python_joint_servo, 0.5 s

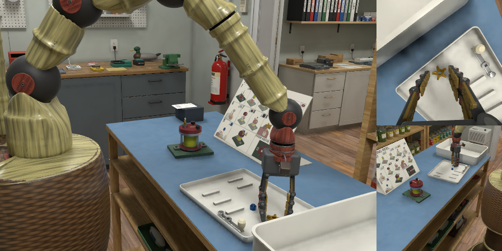R joints 35 34 34 75 -1 37 -87, 548 -368 29, -1 0 -100, -79 61 0, 52. Torso joints 269. Camera -143 -969 553, 53 79 -30, 84 -55 2
arm.servo_j([0.616, 0.588, 0.590, 1.311, -0.009, 0.651, -1.518])
arm.gripper.move(0.052)
torso.move(0.269)

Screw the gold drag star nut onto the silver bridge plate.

arm.servo_j([0.618, 0.587, 0.595, 1.314, -0.009, 0.637, -1.520])
arm.gripper.move(0.032)
